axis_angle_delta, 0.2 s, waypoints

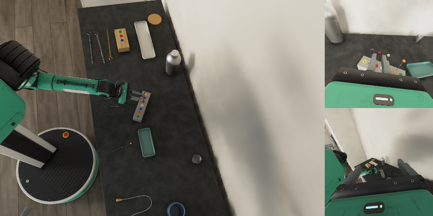R 513 -72 1465, -10 99 -7, 99 10 -1, 110. L 395 550 959, 81 46 -37, 49 -87 -1, 16. Camera 683 85 2152, -12 37 -92, 85 52 10

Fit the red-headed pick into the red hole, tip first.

right position: 0.0 0.0 0.0; rotation: 0.03 -1.00 0.04 0.1
left position: -0.1 -0.1 0.0
